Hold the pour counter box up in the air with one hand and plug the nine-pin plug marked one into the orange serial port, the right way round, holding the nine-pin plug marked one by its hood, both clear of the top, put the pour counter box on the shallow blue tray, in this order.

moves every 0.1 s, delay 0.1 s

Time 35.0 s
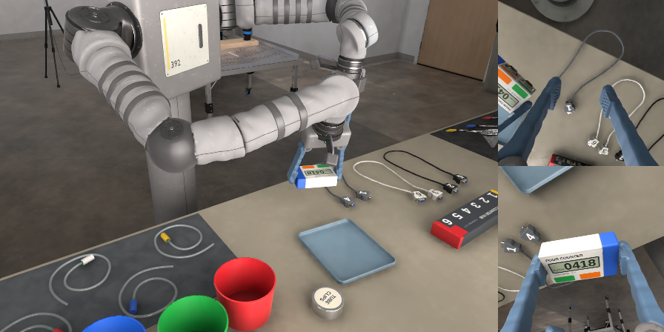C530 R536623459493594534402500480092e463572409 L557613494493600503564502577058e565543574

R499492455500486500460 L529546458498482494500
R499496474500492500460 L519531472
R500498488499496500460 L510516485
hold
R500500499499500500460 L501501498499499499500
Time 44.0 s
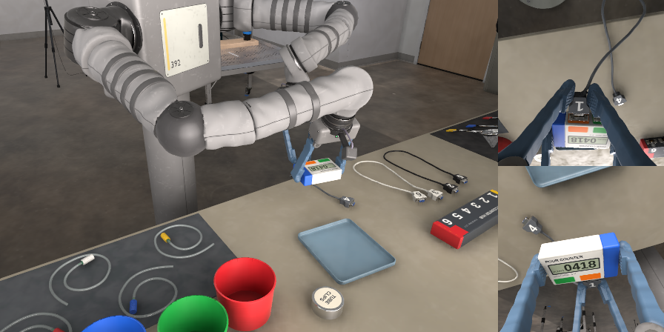C530 R537621462488594532406500466103e467569412 L529622479506599486597498525018e563546562

L502499495
L503499494499500500500
L503498492498500499500
L504498491497500499500
R499500503 L504497490497500499500
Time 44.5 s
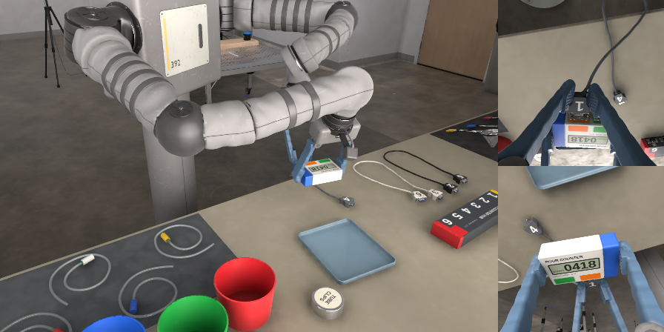C530 R538620461489594531406500466103e467569411 L529622478506599486597498525018e563546561

L504497489497500499500
L504497488496500499500
L504496488
L504496489496501499500
hold
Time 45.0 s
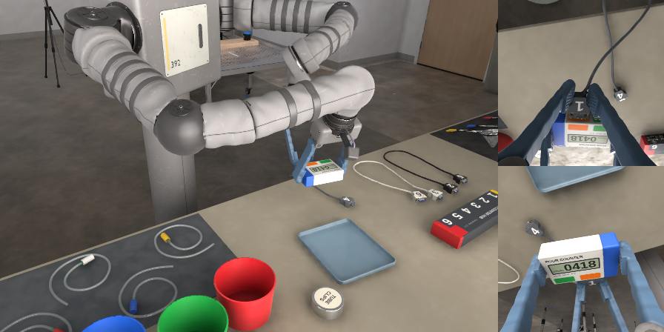C530 R538620460489594531406500466103e467568411 L530621476506598484597498525018e563546561

hold
hold
L502497496498500499500
L501498499499500499500
L500498502503500500500
L499498503506501502500
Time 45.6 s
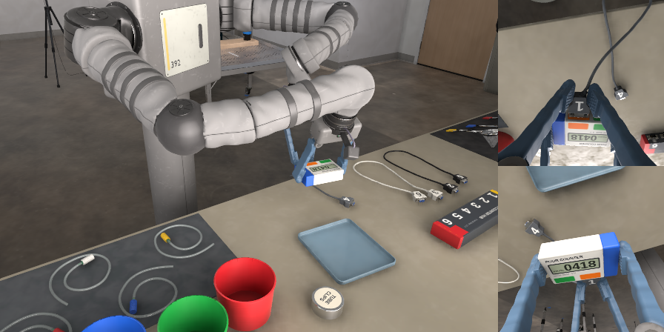C530 R538620460489594531406500466103e467568411 L530622476506599484597498525018e563546561

L499497503508500503500
L499497502508500503500
L499498503
L498499504
hold
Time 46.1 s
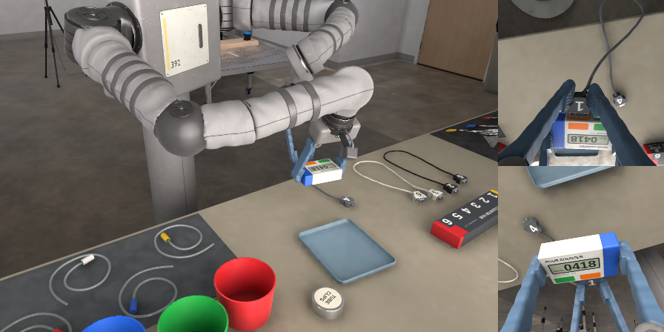C530 R537620462488594532406500466103e467569412 L529621478503600493597499525018e562544557

L499500503
hold
hold
L500500500
L500500499501500500518
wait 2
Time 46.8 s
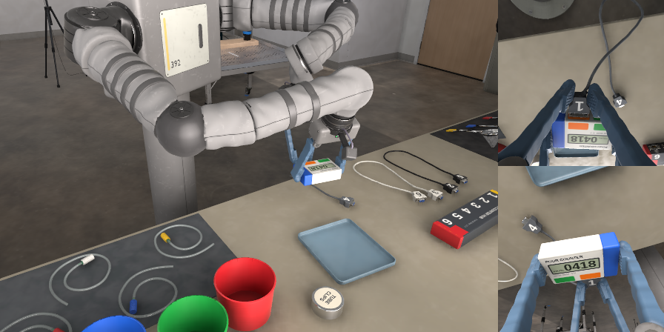C530 R537621462488594532406500466103e467569412 L529621478503600494597499525018e562544557

hold
L500499500
L500495502
L499489504
L498481509
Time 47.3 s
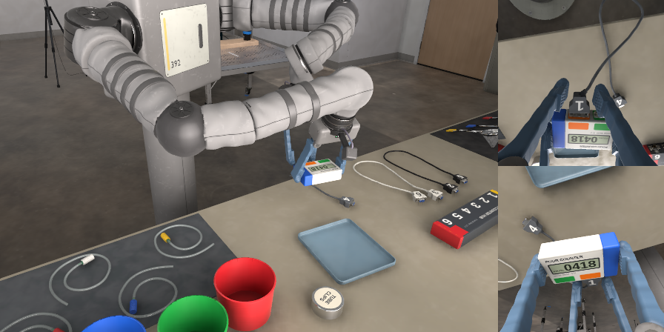C530 R538621462488594532406500466103e467569412 L529620478503600494597498525036e562543557

R501500498 L497475515e503488515
R503503489500502500500 L498473526
R506506477500504500500 L501475537
R511511459500507500500 L503478547
R515515445501509500500 L505481553
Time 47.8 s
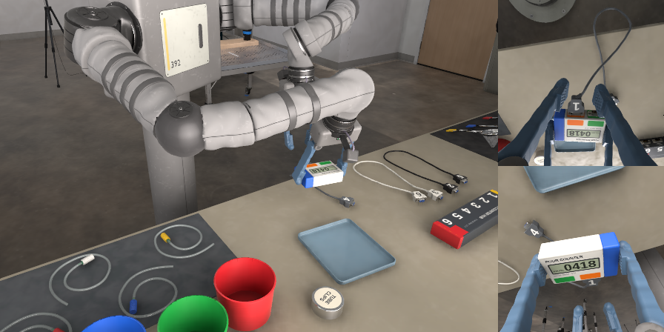C530 R539622457489594532405500468103e466569411 L529611487503600494597498525036e564537568

R517518435501510500500 L504485550
R517520433501511500500 L504489541
R516521436500510500500 L502494526
R515524443500509500500
R511527456499507500500
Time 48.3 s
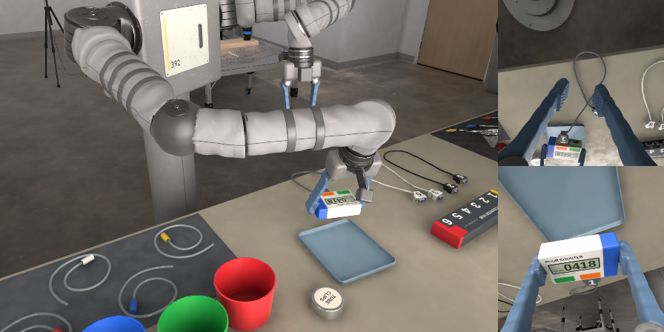C530 R546629432493593536402500481103e467567411 L530605504503600493597498525036e564534584

R508530470499505500500
R504529484
R502526493
R501520498
R500513500
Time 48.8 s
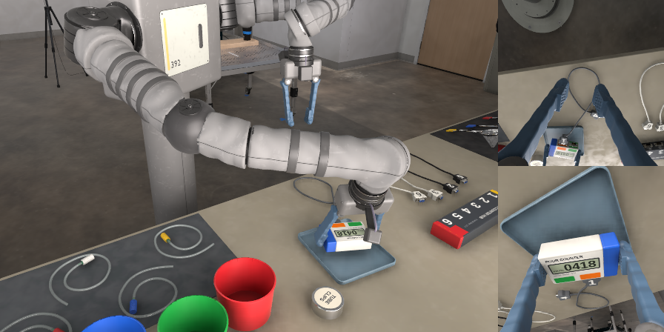C530 R549641422495593536401499487103e471570415 L530605505503600494597498525036e564534584

hold
hold
hold
R500501500500500500510
R500501500500500500508
hold
